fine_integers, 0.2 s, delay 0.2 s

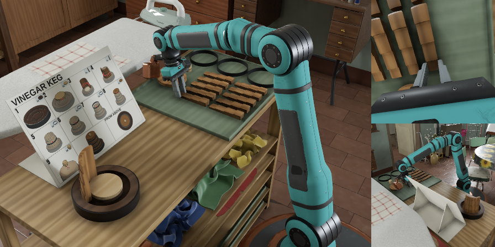R 726 -145 22, -27 -2 -96, -6 100 0, 25. Camera -172 965 938, 49 -63 -60, -79 -62 0
72554,-14466,2165,896,-28626,102,2531

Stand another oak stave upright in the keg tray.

72553,-13795,8318,1341,-29192,-183,1422
